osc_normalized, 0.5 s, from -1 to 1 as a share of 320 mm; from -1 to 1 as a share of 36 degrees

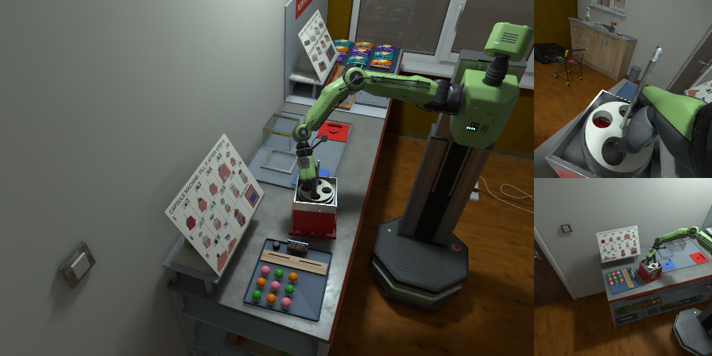R 477 -530 180, -3 30 -95, 98 20 4, 23, tips 15 22 124, 14 73 125, 6 45 63, -10 43 55. Base. Camera 1530 -308 1210, -69 -28 -67, -36 93 -2

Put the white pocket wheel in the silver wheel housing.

[0.001, -0.001, -0.032, 0.000, 0.000, 0.000, 0.84, 0.000, 0.000, 0.000, 0.000, 0.000, 0.000, 0.000, 0.000, 0.000, 0.000, 0.000, 0.000, 0.000, 0.000, 0.000]
